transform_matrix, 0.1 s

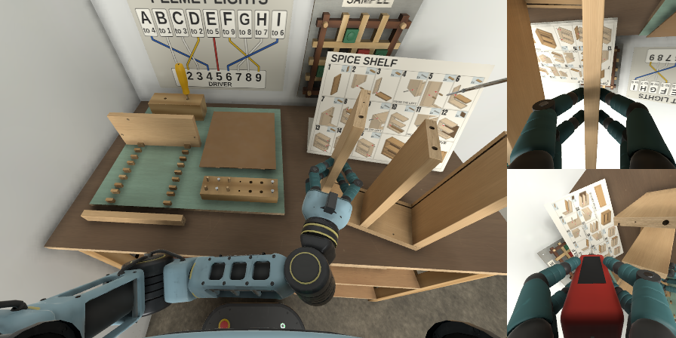R 374 -402 409, 71 1 -70, -61 50 -61, 29, tips 19 -22 129, 19 23 130, -19 26 130, -19 -25 130. L 394 -175 170, 92 -39 0, 39 92 0, 10, tips 18 13 131, 19 -13 130, -19 -14 130, -19 13 130. Base. Head 0 52. Camera 128 -3 517, 62 0 -79, 0 -100 0
right matrix: -0.347 -0.614 0.709 0.374 -0.867 0.499 0.008 -0.402 -0.359 -0.612 -0.705 0.409; gripper: 0.029; thumb: 0.019 -0.022 0.129; index: 0.019 0.023 0.130; middle: -0.019 0.026 0.130; ring: -0.019 -0.025 0.130
left matrix: -0.002 0.392 0.920 0.394 -0.001 0.920 -0.392 -0.175 -1.000 -0.002 -0.002 0.170; gripper: 0.010; thumb: 0.018 0.013 0.131; index: 0.019 -0.013 0.130; middle: -0.019 -0.014 0.130; ring: -0.019 0.013 0.130
base: 0.000 0.000 0.000
head: 0.000 0.906

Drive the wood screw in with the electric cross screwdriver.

right matrix: -0.346 -0.613 0.710 0.374 -0.867 0.499 0.008 -0.402 -0.359 -0.612 -0.704 0.410; gripper: 0.014; thumb: 0.018 0.014 0.110; index: 0.022 -0.029 0.087; middle: -0.016 -0.028 0.086; ring: -0.016 0.029 0.087
left matrix: -0.002 0.386 0.922 0.394 -0.001 0.922 -0.386 -0.175 -1.000 -0.002 -0.001 0.164; gripper: 0.000; thumb: 0.018 -0.022 0.108; index: 0.019 0.035 0.080; middle: -0.019 0.034 0.076; ring: -0.019 -0.036 0.079
head: -0.002 0.907
